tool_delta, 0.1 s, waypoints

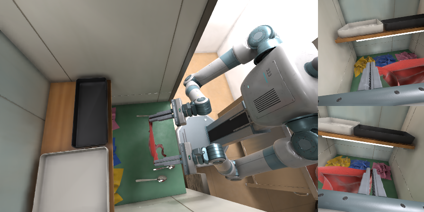R 52 755 260, -89 43 -12, -14 0 99, 7. L 81 755 47, -91 41 -12, -14 0 99, 2. Base. Camera 1850, 11 91 40, 99 -12 0

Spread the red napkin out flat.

R499500501501499500498 L499500500500500499501 B500500500
